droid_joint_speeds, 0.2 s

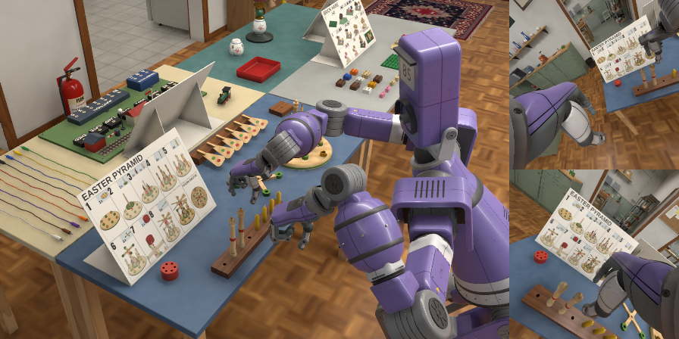R joints 125 4 -80 85 51 -100 86, 583 78 211, 4 -1 -100, 98 -21 4, 30, tips 15 15 124, 15 78 125, 6 43 74, -10 40 66. L joints 19 89 60 125 93 -99 36, 383 359 342, 0 0 -100, -100 -4 0, 24, tips 15 -19 124, 15 -75 126, 6 -43 74, -10 -40 66. Torso joints 332. Base. Camera 195 1227 1167, 24 -78 -58, -96 -29 0

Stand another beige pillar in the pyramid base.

[-0.04, -0.14, -0.06, -0.14, -0.08, -0.03, 0.10, 0.68, 0.000, 0.000, 0.000, 0.000, 0.000, 0.000, 0.000, 0.000, 0.000, 0.000, 0.000, 0.000, 0.00, -0.01, 0.00, 0.00, 0.00, -0.01, -0.01, 0.75, 0.000, 0.000, 0.000, 0.000, 0.000, 0.000, 0.000, 0.000, 0.000, 0.000, 0.000, 0.000, 0.000, 0.000, 0.000, 0.00]
